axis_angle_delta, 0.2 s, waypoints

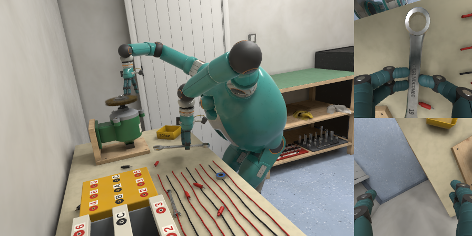R 486 -265 1015, 0 -1 -100, 47 88 -1, 126, tips 0 -75 146, 12 74 147, -12 74 147. L 351 219 849, 7 -13 -99, 26 96 -10, 13, tips 0 17 129, 12 -13 131, -12 -13 131. Base. Camera 631 1170 1282, -25 -92 -29, -95 29 -12

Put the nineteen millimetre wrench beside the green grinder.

right position: 0.0 0.0 -0.1; rotation: 0.60 -0.74 -0.30 0.5; thumb: 0.0 0.0 0.0; index: 0.0 0.0 0.0; middle: 0.0 0.0 0.0
left position: 0.0 -8.4 -0.8; rotation: -0.09 -0.09 -0.99 5.6; gripper: 0.0; thumb: 0.0 -0.7 -0.4; index: 0.0 0.7 -0.4; middle: 0.0 0.6 -0.3
base: 0.0 0.0 0.0
